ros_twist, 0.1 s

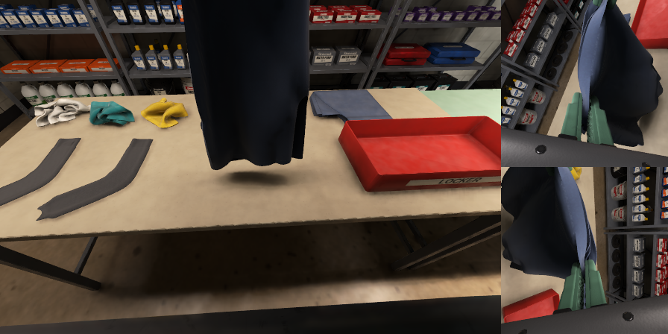R 587 -87 1376, 63 17 -75, 74 17 66, 5. L 583 46 1342, 63 -50 -59, -74 -16 -65, 8. Base. Head -3 49. Camera 179 -4 1338, 66 -3 -75, -5 -100 0

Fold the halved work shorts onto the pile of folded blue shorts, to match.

right_twist: {linear: {x: 0.000, y: 0.000, z: 0.000}, angular: {x: 0.00, y: 0.00, z: 0.00}}
right_gripper: {position: 0.000}
left_twist: {linear: {x: 0.000, y: 0.000, z: 0.000}, angular: {x: 0.00, y: 0.00, z: 0.00}}
left_gripper: {position: 0.005}
cmd_vel: {linear: {x: 0.000, y: 0.000}, angular: {z: 0.00}}
head: {pan: 0.00, tilt: 0.00}
